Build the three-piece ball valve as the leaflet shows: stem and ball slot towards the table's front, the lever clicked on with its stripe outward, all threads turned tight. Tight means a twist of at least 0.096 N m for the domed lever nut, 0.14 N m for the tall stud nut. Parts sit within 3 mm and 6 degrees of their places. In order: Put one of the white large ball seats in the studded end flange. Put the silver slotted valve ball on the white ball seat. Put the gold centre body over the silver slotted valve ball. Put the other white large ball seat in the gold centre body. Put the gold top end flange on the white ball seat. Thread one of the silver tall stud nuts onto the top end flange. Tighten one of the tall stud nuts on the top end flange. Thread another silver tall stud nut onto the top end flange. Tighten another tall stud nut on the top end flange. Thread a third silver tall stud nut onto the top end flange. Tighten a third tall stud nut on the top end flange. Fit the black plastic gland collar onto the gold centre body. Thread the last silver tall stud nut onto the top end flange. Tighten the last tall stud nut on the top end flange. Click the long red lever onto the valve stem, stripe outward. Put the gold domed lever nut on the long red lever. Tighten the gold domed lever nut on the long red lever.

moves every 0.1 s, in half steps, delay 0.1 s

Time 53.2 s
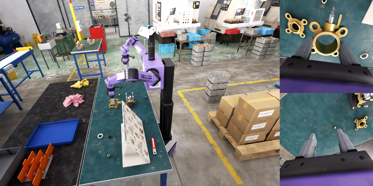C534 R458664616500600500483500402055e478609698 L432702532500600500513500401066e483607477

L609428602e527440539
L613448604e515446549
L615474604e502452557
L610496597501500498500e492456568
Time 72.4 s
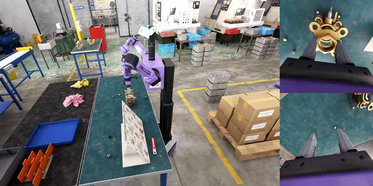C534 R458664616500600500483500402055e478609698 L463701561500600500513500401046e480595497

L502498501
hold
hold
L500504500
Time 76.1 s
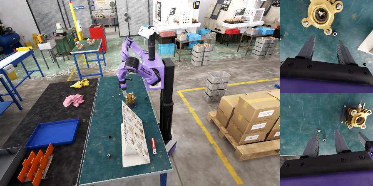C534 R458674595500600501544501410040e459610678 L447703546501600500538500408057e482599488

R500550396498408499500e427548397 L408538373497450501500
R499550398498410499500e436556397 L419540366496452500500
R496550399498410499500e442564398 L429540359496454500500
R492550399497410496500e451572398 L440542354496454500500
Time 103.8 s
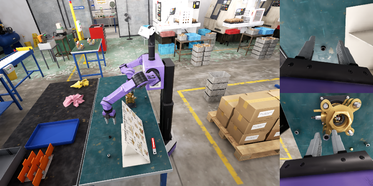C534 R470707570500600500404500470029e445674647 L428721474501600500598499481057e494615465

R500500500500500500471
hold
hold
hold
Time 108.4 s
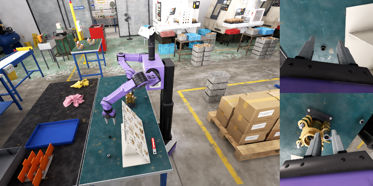C534 R470707570501600500564500577029e441644648 L428722473501600500598499481057e494616465

R500500500499394502500e499542502
R500502500499438502500
hold
hold
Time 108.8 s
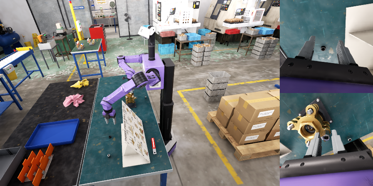C534 R470707570500600500522500597029e440649649 L428721474501600500598499481057e494616465

hold
R500500500500500500471
hold
hold
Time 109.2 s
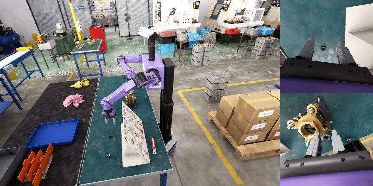C534 R470707570500600500522500598016e440649649 L428721474501600500598499481057e494616465

hold
R500500500500508500500
R500500500500546500500e499484497
R500500500500592500500
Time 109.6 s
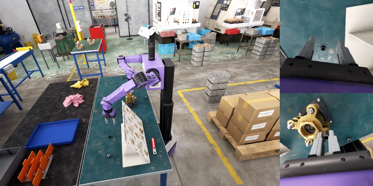C534 R470707570500600500527500596016e440648649 L428721474501600500598499481057e494616465

R500500500500626500500e502448496
R500500500500642500500e504442493
R500500500500646500500
R500500500500644500500e508440488
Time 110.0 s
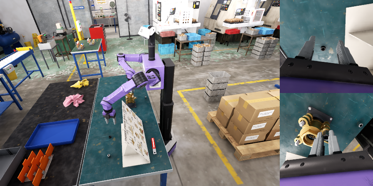C534 R470707570500600500585500553016e441640648 L428721474501600500598499481057e494616465

R500500500500620500500
R500500500501590498500
R500500500500552500500
hold
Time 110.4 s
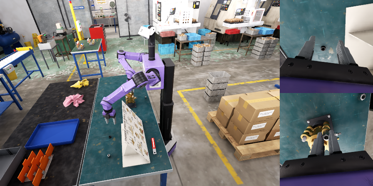C534 R470707570500600500600500499016e442632647 L428721474501600500598499481057e494616465

hold
hold
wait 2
Le482478522
Le466458543
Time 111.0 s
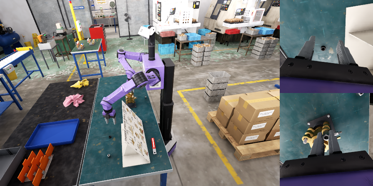C534 R470707570500600500600500495016e442631647 L428721474501600500598499481057e494615465

Le453444564
Le450446571
Le451452574
Le452460574
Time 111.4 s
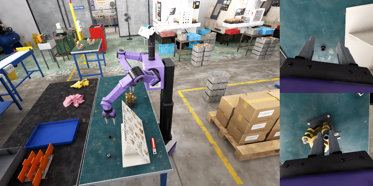C534 R470707570500600500600500495016e442631646 L428722474501600500598499480057e486606476

Le455468574
Le465478559
hold
hold
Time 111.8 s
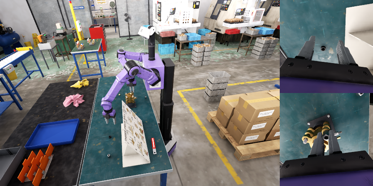C534 R470707570500600500600500495016e442632646 L428721474501600500598499481057e480602486

hold
hold
hold
R500500500500500500513
hold
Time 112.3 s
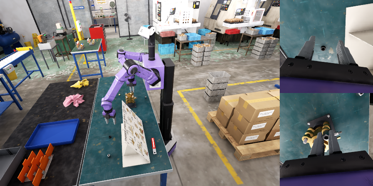C534 R470707570500600500600500495016e442632647 L428721474501600500598499481057e480602486

hold
hold
R500494500 L499500488500492500483
R500484500e501496503 L501504467500482500500
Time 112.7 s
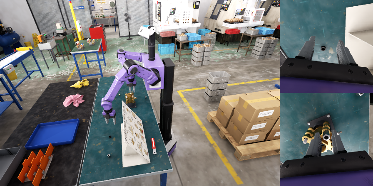C534 R470707570500600500600500495029e442631647 L428721473501600500598499481055e480602486

R500468500e503486508 L502508431500462500500
R497450501500498500500e506478510 L505514390500440500500
R489448508500490500500e506482519 L506516357500420500500
R475458518502474501500 L509516338500410500500
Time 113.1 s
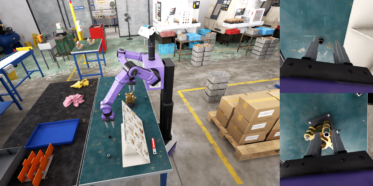C534 R470701570500600500600500497029e443629648 L429723459501600500600499509040e480606482

R456482533503452499500 L509514331499408502500
R436508550503432499500e495548570 L509512331499408502500
R421528561501418498500e497574580 L508516333497408501500
R415540564500410500500e502580582 L507522335497408501500
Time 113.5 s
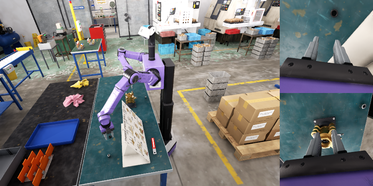C534 R461700577500600500596500528029e443634658 L430726432501600501582499557040e479618474

R414546561502408501511e508578576 L505526352497416501500
R414550552501406503500 L506524379499432502500
R416552544501406503500 L504516419499454502500
R418554536501406503500e514574539 L502508456
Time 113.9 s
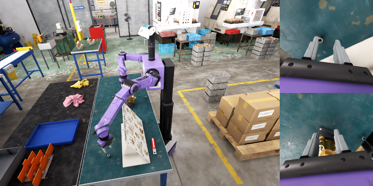C534 R447707586500600500569500572040e444647669 L431729411500600501552499585040e478635468

R418556532501406503500e515574532
R418556527501406503500e514570521
R418556523501404503500e515566515
R419552521501404503500e513556509
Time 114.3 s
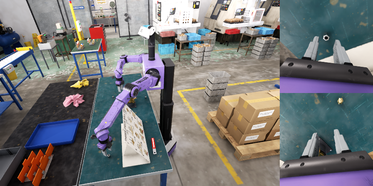C534 R434716590499600500523500597040e446658673 L431730409500600501549500587040e478638467

R420550519502404501500e513554505
R419546521500406500500e510544498
R421544522500406500500e510544494
R421542522500408500500e507538490
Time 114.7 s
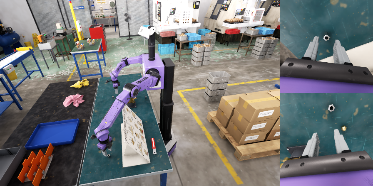C534 R421724594499600500471500596040e448666673 L431730409500600501549500587040e478637467

R430536518500416500500e506534488
R443528514500432500500
R462518508500454500500
hold
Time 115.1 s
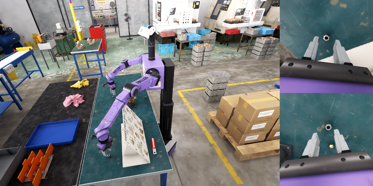C534 R411729597500600500435500576040e449670671 L431730409500600500549500587040e478637467

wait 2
R500500500
hold
L500502500
R500500500500498500500 L500518500500504500500
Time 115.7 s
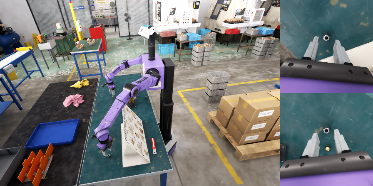C534 R410730597500600500432500574040e449671671 L431730409500600501549500587040e478638467

L500534500500508500500
L500546500
L501546498
L500536500
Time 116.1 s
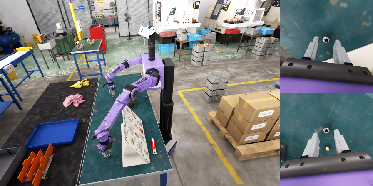C534 R410730597500600500432500573040e449671671 L431735409500600501552499586040e477643467

L502524501
hold
L502506501498502499460
L500502500
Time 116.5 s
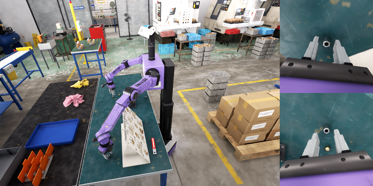C534 R410730597500600500432500573040e449671671 L431739409500600501552500586040e477645467

L500502500
L500502500500500500500
hold
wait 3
L500486500
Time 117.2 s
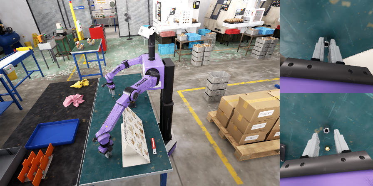C534 R410730597500600500432500573040e449671671 L431739409500600500552500585016e477645467

L500470504
L495452527500504500500
L490440558500508500500
L485440598500516500500
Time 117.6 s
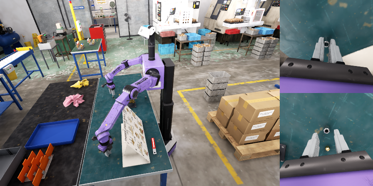C534 R410730597500600500432500573040e449671671 L430734412500600500554500584016e477637468

L480444629500520500500
L479452649500524500500e495382558
L477454657501526498500e496396565
L478456660501526498500
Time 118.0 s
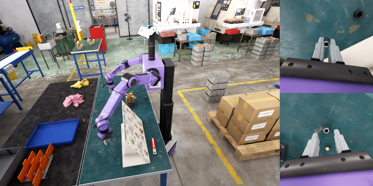C534 R410730597500600500432500573040e449671671 L427725433499600499563501577016e476617477

L480456661503526499500
L482456662503526499500
L483456663503526499500
L485456663501528498500
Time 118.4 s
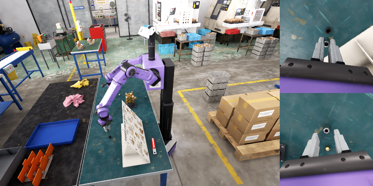C534 R410730597500600500432500573040e449671671 L424718459499600500574500567016e475604489

L490456664501528498500e507442582
L495456662501528498500e512446581
L499456662501528498500e519448577
L512456659501528498500
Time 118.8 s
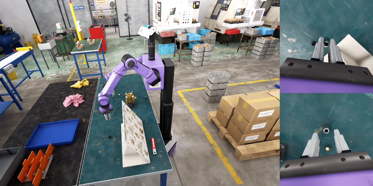C534 R410730597500600500432500573040e449671671 L422711485500600500583500555016e477595503

L525458657501528498500
L541460652503528499500
L554462647503528499500
L570464642503528499500
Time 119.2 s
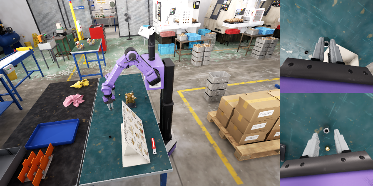C534 R410730597500600500432500573040e449671671 L428704509500600500591500542016e483587516

L581466639501528498500
L589466636501528498500e580462555
L594468636501528498500e582466549
L597468634501526498500e578472515
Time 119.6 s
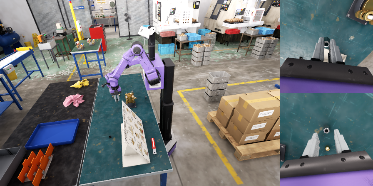C534 R410730597500600500432500573040e449671671 L441699531500600500596500528016e495580526

L594474627501526498500e555480472
L576492605501522498500e524492463
L554516578503516499500e496502482
L531532545503510499500e478508504
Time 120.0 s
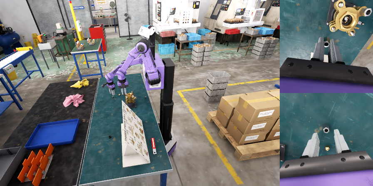C534 R410730597500600500432500573040e449671671 L454697548500600499599500515016e502578524

L514538525e470510514
L505526512e477508510
Le486504506
L502504501
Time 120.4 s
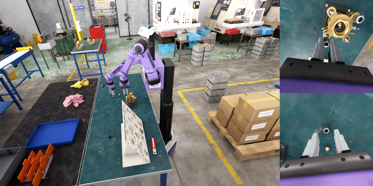C534 R410730597500600500432500573040e449671671 L456702551500600500599500513016e498579525

hold
hold
hold
L500506500
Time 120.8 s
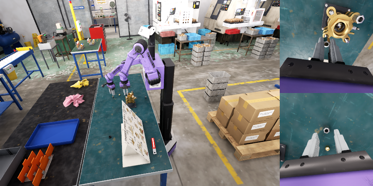C534 R410730597500600500432500573040e449671671 L456702551500600500599500513016e498579526

L500510500
L501516498
L500518500
L500518500
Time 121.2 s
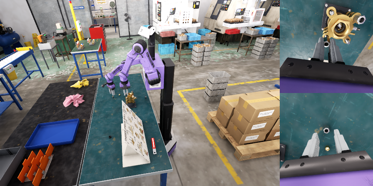C534 R410730597500600500432500573040e449671671 L456704551500600500599500513016e496579527

L500516500
L500512500
L500508500
L500506500
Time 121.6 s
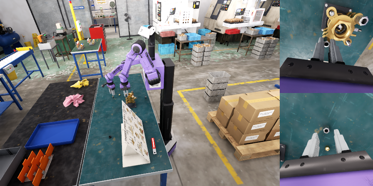C534 R410730597500600500432500573040e449671671 L456706551500600500599500513016e495580528

hold
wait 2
L500506500500546500500
L500506500500592500500e479510458
L500506500500630500500
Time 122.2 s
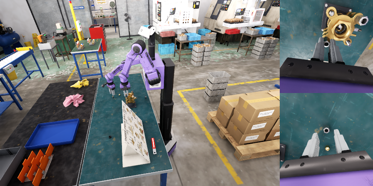C534 R410730597500600500432500573040e449671671 L456706551500600500600500503016e494580526

L500506500500644500500e467520424
L500506500500648500500
L500506500501650498500
L499506502501650498500e459538414
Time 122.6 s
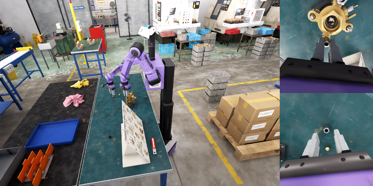C534 R410730597500600500432500573040e449671671 L456706551499600499573500432016e489583514

L499506502501650498500
L499506502501650498500e460552412
L499506502501650498500
L499506502501650498500
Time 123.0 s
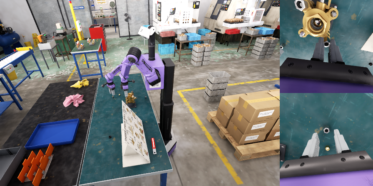C534 R410730597500600500432500573040e449671671 L456706551500600500499500400016e484590501

L499506502501650498500e469562425
L499506502501652498500
L499506502501652498500e472566436
L499506502503650499500
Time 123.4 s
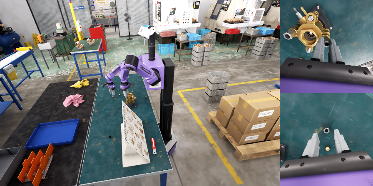C534 R410730597500600500432500573040e449671671 L456706551500600499425500433016e480600490

L499506502502650501500e479564449
L501506503502650501500
L501506503500650500500e484560460
L501506503500650500500
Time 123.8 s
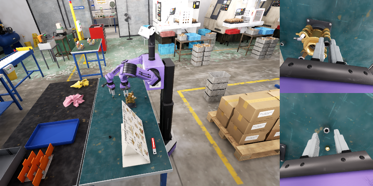C534 R410730597500600500432500573040e449671671 L456706551500600500401500510016e477609482

L501506503501650498500
L501506503501650498500e487558469
L502506501501650498500
L502506501501650498500
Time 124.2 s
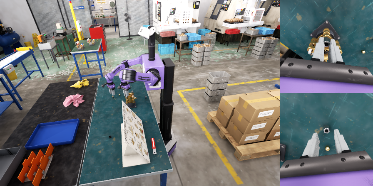C534 R410730597500600500432500573040e449671671 L456706551500600499440501580016e475617478

L502506501503650499500e496548478
L502506501501652498500e494548481
L502506501501650498500
L502506501501650498500e495548484
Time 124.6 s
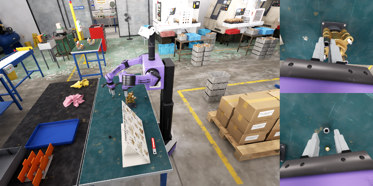C534 R410730597500600500432500573040e449671671 L456706551500600499519501598016e474624475

L500506500501650498500
L500506500501650498500
L500506500501650498500e497542489
L500506500501640498500
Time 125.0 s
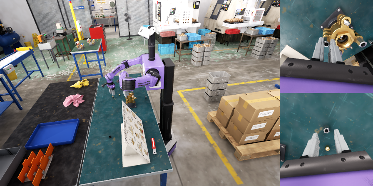C534 R410730597500600500432500573040e449671671 L456706551500600499585501553016e474630473

L500506500501624498500
L500506500500586500500e498526495
L500506500500548500500
hold
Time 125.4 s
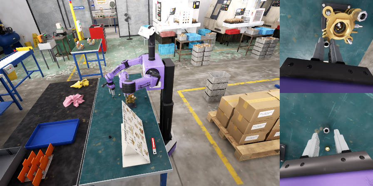C534 R410730597500600500432500573040e449671671 L456706551500600500600500492016e474634471

hold
hold
hold
L500506500501500498513
